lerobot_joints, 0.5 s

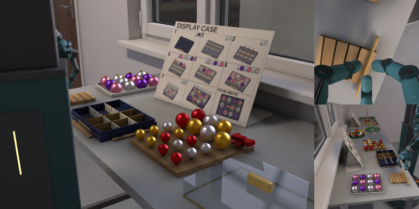R joints 3 5 85 -40 -86 -96, 409 -92 86, -1 -1 -100, -6 100 -1, 19, tips 0 -18 153, 15 9 152, -16 9 152. Torso joints 834. Base. Camera -930 -131 449, 92 -21 -33, -23 -97 -3
{"j1.pos": 3.4, "j2.pos": 5.2, "j3.pos": 84.9, "j4.pos": -40.3, "j5.pos": -86.1, "j6.pos": -95.6, "grip.pos": 13, "thumb_x.pos": 0.0, "thumb_y.pos": -17.8, "thumb_z.pos": 152.6, "index_x.pos": 15.4, "index_y.pos": 8.9, "index_z.pos": 152.1, "middle_x.pos": -15.7, "middle_y.pos": 9.1, "middle_z.pos": 152.5, "t1.pos": 833.6, "forward.pos": 0.0, "left.pos": 0.0, "turn_left.pos": 0.0}

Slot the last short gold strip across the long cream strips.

{"j1.pos": 0.2, "j2.pos": 8.7, "j3.pos": 76.1, "j4.pos": -39.7, "j5.pos": -76.1, "j6.pos": -98.8, "grip.pos": 13, "thumb_x.pos": 0.0, "thumb_y.pos": -17.8, "thumb_z.pos": 152.6, "index_x.pos": 15.3, "index_y.pos": 9.1, "index_z.pos": 152.1, "middle_x.pos": -15.7, "middle_y.pos": 8.9, "middle_z.pos": 152.5, "t1.pos": 833.6, "forward.pos": 0.0, "left.pos": 0.0, "turn_left.pos": 0.0}
